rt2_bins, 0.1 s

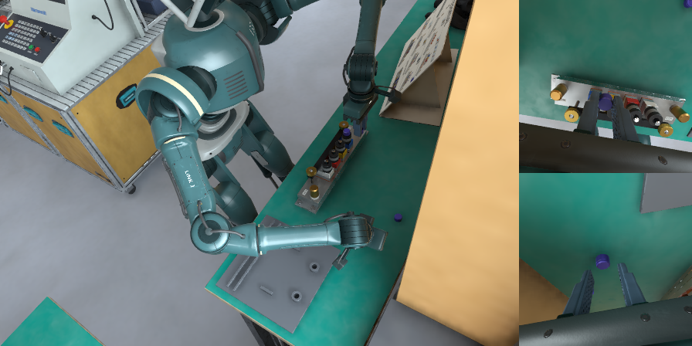R 522 -161 34, 1 51 -86, -100 0 0, 35. L 408 83 151, 0 0 -100, -11 -99 -1, 19. Base. Camera 669 -676 961, -43 48 -76, 86 49 -17

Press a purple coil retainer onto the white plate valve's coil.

0 128 129 130 106 129 123 174 117 123 123 128 128 128 230 128 128 128
